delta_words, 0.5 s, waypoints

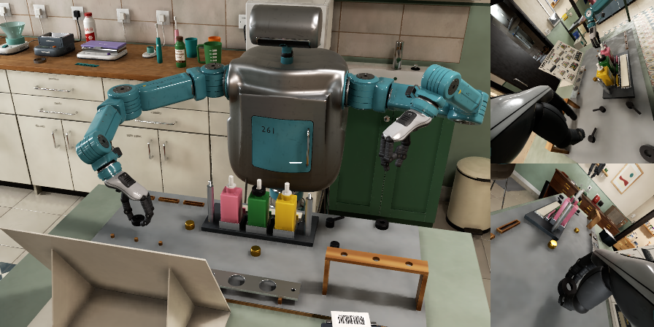R -293 767 1151, 0 100 0, 89 0 -45, 29, tips 15 25 124, 24 69 126, 7 69 125. L 358 580 1103, 0 100 0, 86 0 52, 11, tips 15 -28 124, 15 -65 126, 6 -43 74. Base. Camera 834, 0 46 89, 100 0 0

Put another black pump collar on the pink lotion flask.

R right 61 up 109 away 6 ccw 25 close 15t501514496i499493498m500494498 L right 0 close 1t500500500i500500500m500500500
